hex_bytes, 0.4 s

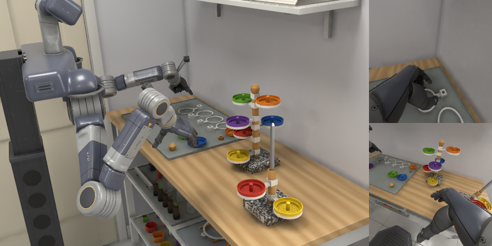R -76 558 1237, -29 87 39, 88 9 47, 96, tips 15 -12 123, 21 106 124, 4 106 125, -13 107 122, -28 104 102. L -25 651 2044, 56 79 26, 42 0 -91, 21, tips 14 -21 124, 15 -72 125, 6 -43 74, -10 -40 66, -21 -39 60. Base. Camera 1631, -3 37 93, 100 7 0

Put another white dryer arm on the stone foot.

7E77FD7FA8008008000008008008008008008008008008008008008008008008008058177F7800800800C768008008008008008008008008008008008008008008007F8879804
